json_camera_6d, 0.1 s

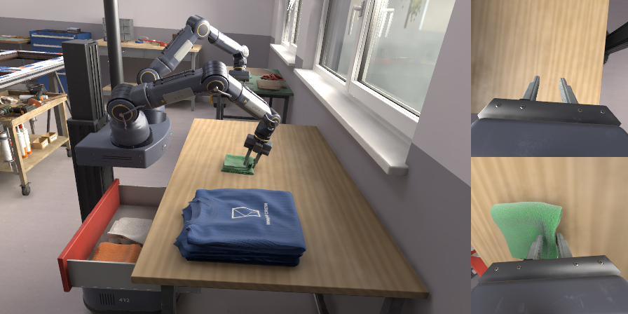R 61 29 1408, -35 84 42, 93 37 4, 29. L 14 -343 1760, -6 100 -1, -100 -6 -2, 40. Base. Camera 1421, 7 -91 -41
{"right": {"position": [0.061, 0.029, 1.408], "rotation": [0.121, -0.402, 0.907, 0.928, 0.370, 0.040], "gripper": 0.029}, "left": {"position": [0.014, -0.343, 1.760], "rotation": [0.020, -0.008, -1.000, -0.998, -0.061, -0.020], "gripper": 0.040}, "base": [0.000, 0.000, 0.000]}

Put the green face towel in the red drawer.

{"right": {"position": [0.059, 0.029, 1.408], "rotation": [0.121, -0.405, 0.906, 0.923, 0.382, 0.048], "gripper": 0.019}, "left": {"position": [0.015, -0.343, 1.760], "rotation": [0.020, -0.009, -1.000, -0.998, -0.061, -0.020], "gripper": 0.040}, "base": [0.000, 0.000, 0.000]}
